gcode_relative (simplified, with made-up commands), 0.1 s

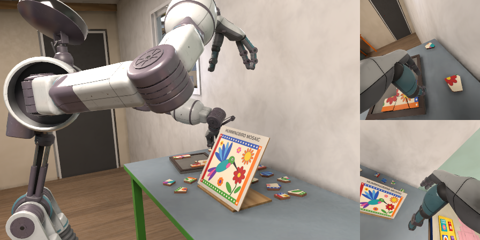R 648 -243 546, 0 0 -100, 100 0 0, 119, tips 21 -14 152, 30 130 154, 6 130 155. L 797 343 77, 20 4 -98, 21 -98 0, 25, tips 21 -26 153, 22 -89 155, 9 -55 93. Base. Camera 221 -1223 538, 23 96 -16, 97 -24 -6

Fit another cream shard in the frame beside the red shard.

T2 G91 G1 X22.6 Y-1.5 Z-0.2 A0.4 B-0.2 C-1.6 S25.3
